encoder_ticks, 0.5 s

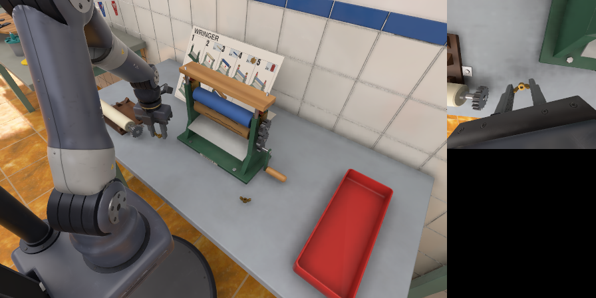R joints -33 28 106 0 45 8, 367 198 43, 0 0 -100, 42 -91 0, 33. Torso joints 393. Camera 42 -352 607, 54 43 -73, 63 -77 2
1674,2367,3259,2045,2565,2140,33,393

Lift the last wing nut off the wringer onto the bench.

1673,2413,3271,2044,2504,2141,0,393
